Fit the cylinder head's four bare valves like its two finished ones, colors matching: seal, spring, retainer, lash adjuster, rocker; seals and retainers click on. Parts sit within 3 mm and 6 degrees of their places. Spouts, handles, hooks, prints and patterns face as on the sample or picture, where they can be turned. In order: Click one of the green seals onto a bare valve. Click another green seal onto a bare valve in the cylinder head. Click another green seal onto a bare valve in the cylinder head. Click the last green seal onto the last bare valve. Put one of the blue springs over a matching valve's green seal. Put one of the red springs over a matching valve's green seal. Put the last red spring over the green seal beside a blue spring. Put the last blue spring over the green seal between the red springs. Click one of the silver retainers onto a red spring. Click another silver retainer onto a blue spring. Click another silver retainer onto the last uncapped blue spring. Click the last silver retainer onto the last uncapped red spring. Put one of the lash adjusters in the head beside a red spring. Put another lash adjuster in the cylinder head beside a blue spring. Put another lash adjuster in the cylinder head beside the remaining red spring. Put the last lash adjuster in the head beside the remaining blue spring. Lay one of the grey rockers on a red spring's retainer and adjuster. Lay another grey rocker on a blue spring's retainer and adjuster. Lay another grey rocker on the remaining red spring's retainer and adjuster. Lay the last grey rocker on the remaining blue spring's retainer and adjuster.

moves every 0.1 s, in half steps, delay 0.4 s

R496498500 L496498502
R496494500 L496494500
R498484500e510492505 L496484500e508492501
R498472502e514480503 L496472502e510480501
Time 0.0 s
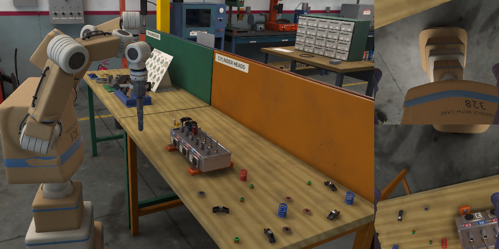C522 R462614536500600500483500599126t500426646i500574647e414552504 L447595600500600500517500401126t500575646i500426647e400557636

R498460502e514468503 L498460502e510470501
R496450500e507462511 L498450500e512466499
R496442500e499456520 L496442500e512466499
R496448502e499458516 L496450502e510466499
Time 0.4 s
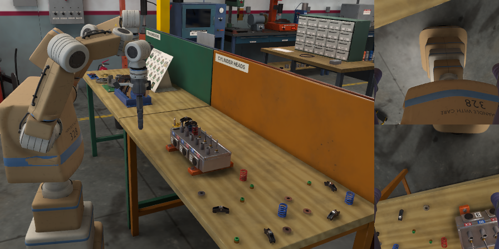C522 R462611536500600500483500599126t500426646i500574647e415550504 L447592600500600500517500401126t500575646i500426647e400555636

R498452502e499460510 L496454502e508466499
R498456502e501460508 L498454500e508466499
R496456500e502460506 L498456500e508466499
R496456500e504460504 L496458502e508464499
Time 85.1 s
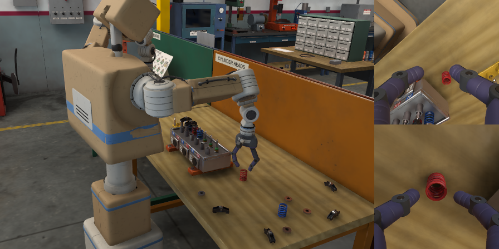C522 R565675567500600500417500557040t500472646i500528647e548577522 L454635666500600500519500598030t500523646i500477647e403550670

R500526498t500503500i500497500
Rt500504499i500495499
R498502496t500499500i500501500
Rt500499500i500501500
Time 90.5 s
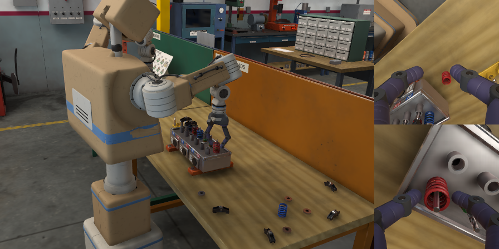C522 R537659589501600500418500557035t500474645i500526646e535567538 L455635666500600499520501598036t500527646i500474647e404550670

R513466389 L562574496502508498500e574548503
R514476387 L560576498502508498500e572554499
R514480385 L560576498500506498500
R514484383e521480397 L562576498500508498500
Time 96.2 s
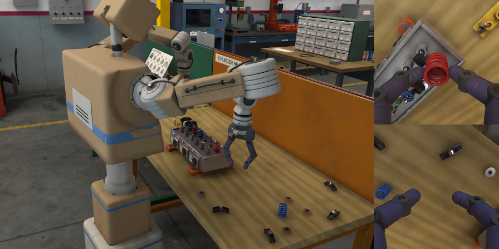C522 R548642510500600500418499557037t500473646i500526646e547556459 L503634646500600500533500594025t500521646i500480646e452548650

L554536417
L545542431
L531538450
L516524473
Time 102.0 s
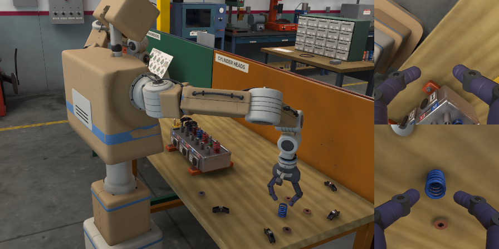C522 R590675506506599509417500556040t500472646i500528647e553577466 L449642655500600500534500594037t500527646i500474646e401556672

L498496500
L500496500
hold
hold
hold
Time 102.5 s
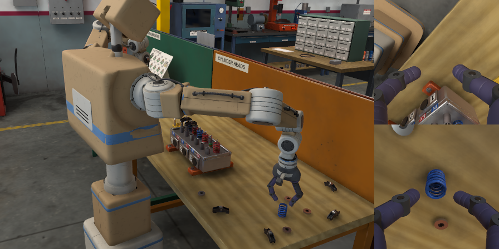C522 R590675506507599509417500556040t500472646i500528647e553577466 L449642655500600500534500594037t500527646i500474646e401556672

R500514502500500502500
R504528502t500502500i500499500
R502532502t500505499i500493499
R498526500t500501500i500499500
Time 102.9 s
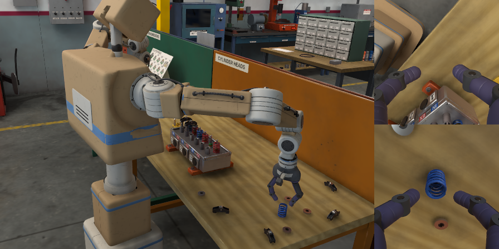C522 R590675506506599509417500556040t500472646i500528647e553577466 L449641655500600500533500594037t500527646i500474646e402556672

Rt500504499i500494499
R498502500t500499500i500501500
R498498500
Rt500504500i500496500
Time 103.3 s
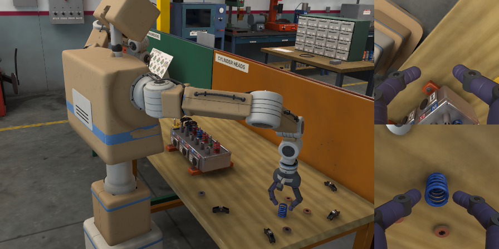C522 R591682507505600508417500556033t500475646i500524646e554581469 L449642655500600500534500594037t500527646i500474646e402556672

Ri500496500
hold
Rt500501500i500499500
Rt500503499i500494499
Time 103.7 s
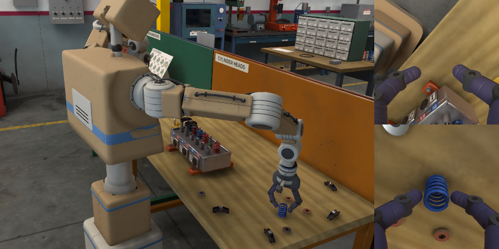C522 R591682507505599509417500556032t500475646i500524646e554581469 L449641655500600500533500594037t500527646i500474646e401556672

Rt500506498i500489497
Rt500509497i500487496
hold
Rt500510497i500487496
Rt500509497
hold
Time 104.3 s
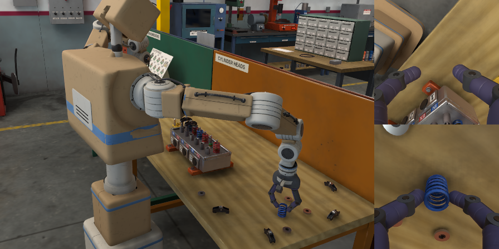C522 R591682507506599509417500556026t500478646i500521646e554581469 L449642655500600500534500594037t500527646i500474646e401556672

R496494502
R489476511
R480456527500498500500
R464446552500496500500
R451446573500494500500
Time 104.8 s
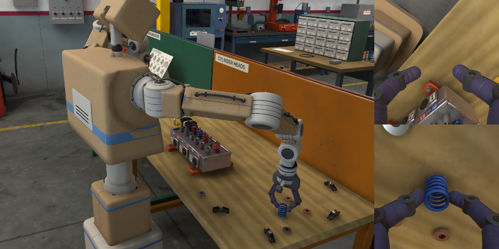C522 R591682507506599509417500556025t500479646i500521646e554581469 L449641655500600500534500594037t500527646i500474646e401556672

R444446584500492500500
R444448586500492500500e509472553
R444450582500494502500e506470563
R444452584500494502500e504472566
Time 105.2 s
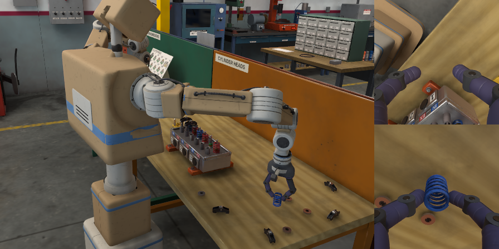C522 R584672517506599509416500554025t500479646i500521646e554576471 L449641655500600500533500594037t500527646i500474646e402556672

R442454582500494502500e499474570
R442452586500492500500e497476574
R442454586500492500500e493480578
R442456586500492500500e486478583
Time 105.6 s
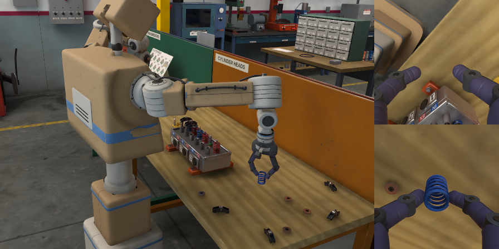C522 R572662536505599509413500550025t500479646i500521646e556570482 L449642655500600500533500594037t500527646i500474646e402556672

R444458586500494500500e480478585
R442458586500494502500e474478586
R440462588502492502500e468480586
R442464586502492500500e458472585
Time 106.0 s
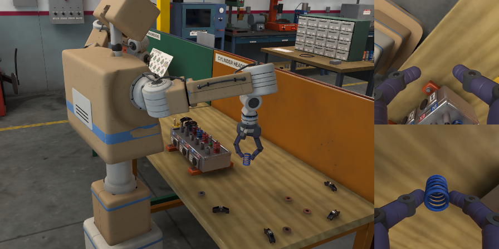C522 R560653555505599509411501545025t500479646i500521646e554564498 L449642655500600500533500594037t500527646i500474646e402555672

R442466588502492500500e448470587
R442468588500492500500e442480586
R442476588500492500500e436494588
R444488584502494500500e434504582
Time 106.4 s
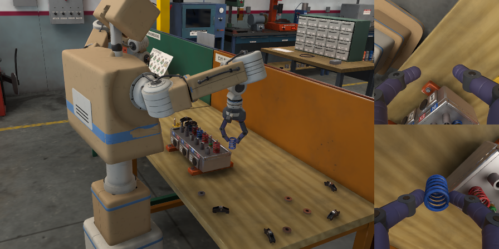C522 R548645574504600509409500540025t500479646i500521646e547559517 L449642655500600500534500594037t500527646i500474646e402555672

R453510569502494500500
R469526544
R485520519
hold
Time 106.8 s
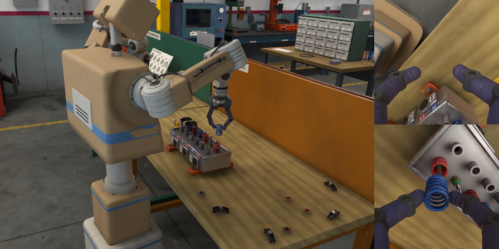C522 R536640594503600509406500535025t500479646i500521646e534556535 L449642655500600500533500594037t500527646i500474646e402555672

R500498496
L498498496
R498502496
R500522496
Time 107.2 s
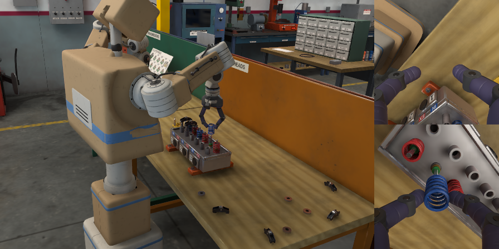C522 R531644601503600509406500534025t500479646i500521646e528560541 L449642655500600500534500594037t500527646i500474646e402555672

R502546494
R502560494502500502500
R500562494
R498548494
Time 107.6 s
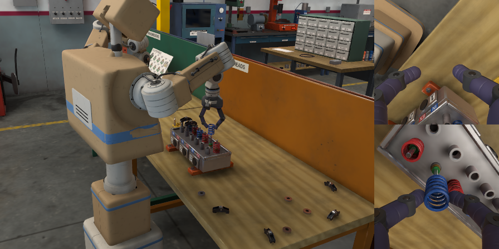C522 R531647601503599509406500534025t500479646i500521646e529561542 L449642655500600500534500594037t500527646i500474646e402555672

R496530496
R498512496
hold
hold
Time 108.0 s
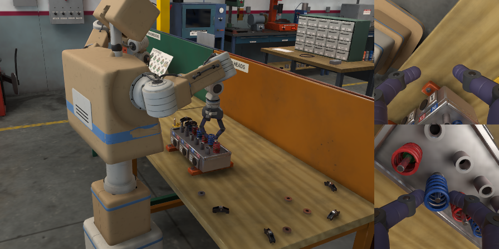C522 R532659601502599510406499534025t500479646i500521646e531570542 L449642655500600500534500594037t500527646i500474646e402555672

Rt500506498i500490497
Rt500502499i500496499
Rt500499500i500501500
Rt500497500i500503500
Rt500496500i500505500
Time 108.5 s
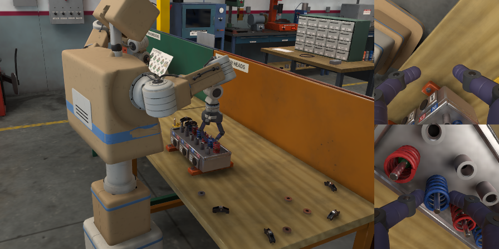C522 R532661601502599510406499534026t500478646i500521646e531571542 L449642655500600500533500594037t500527646i500474646e402555672

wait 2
Rt500499500
R498492496t500499500
R500468496
R503444492i500499500
R512436465498500500500t500504500i500494499
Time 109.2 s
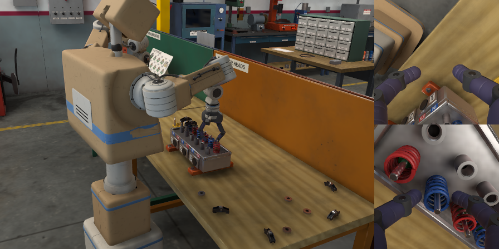C522 R532661601502599510406499534035t500474646i500526647e531571542 L449642655500600500534500594037t500527646i500474646e402555672

R528440436t500499500i500499500
R540464414498500502500t500503500i500495499e551466431
R547488403t500499500i500502500e553480423
R547502397496500502500
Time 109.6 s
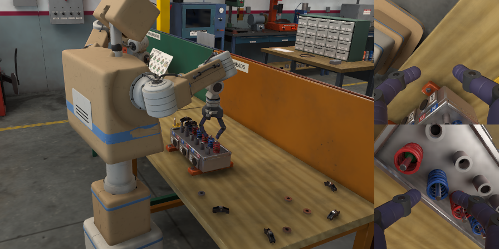C522 R533652598503599510406499534034t500474646i500525646e533564539 L449642655500600500534500594037t500527646i500474646e402555672

R545510399i500502501
R547514401
R547518401496500500500
R545522403
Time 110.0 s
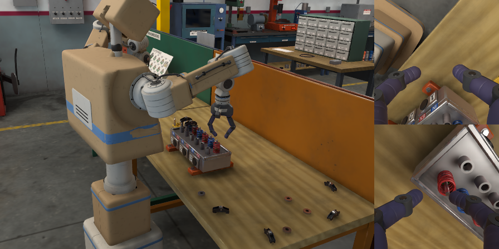C522 R543648579502600509406499534032t500475646i500523646e545559522 L449642655500600500534500594037t500527646i500474646e402555672

R545524403e519508425
R545524403498500502500
R546526405496500502500
R544528405
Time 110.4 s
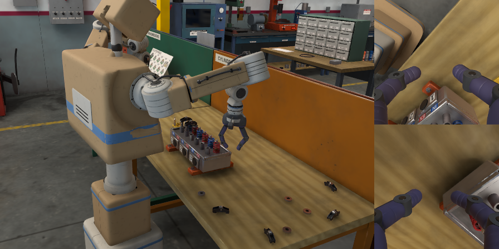C522 R553652558502600507406500534033t500475646i500524647e552561503 L449642655500600500533500594037t500527646i500474646e401556672

R544530405
R544530407498500500500
R544532407496500500500
R544534407
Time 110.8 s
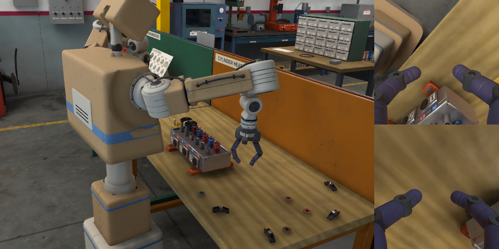C522 R563658537501600505406499534033t500475646i500524647e555564485 L449642655500600500533500594037t500527646i500474646e401556672

R544534409496500500500e493532449
R544536409e491540449
R542538407
R542538409498498498500
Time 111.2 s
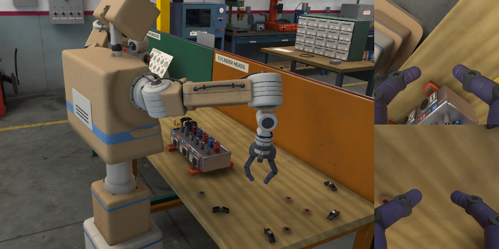C522 R573666517500600504406499534033t500475646i500524647e554569471 L449642655500600500533500594037t500527646i500474646e401556672

R542538413496498498500
R537536422e497530488
R530530436
R514516463
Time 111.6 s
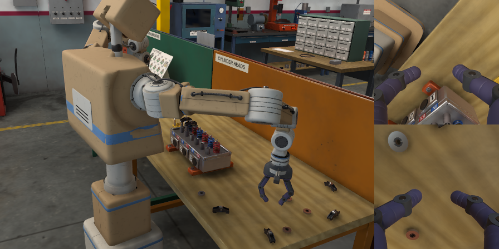C522 R583675497500600502406499533033t500475646i500524647e551577461 L449642655500600500533500594037t500527646i500474646e401556672

R503502488
hold
hold
hold
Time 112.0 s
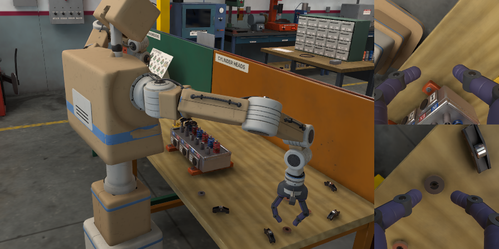C522 R589681484500600501405500533033t500475646i500524647e550581458 L449642655500600500533500594037t500527646i500474646e401556672

hold
R498498502
hold
hold
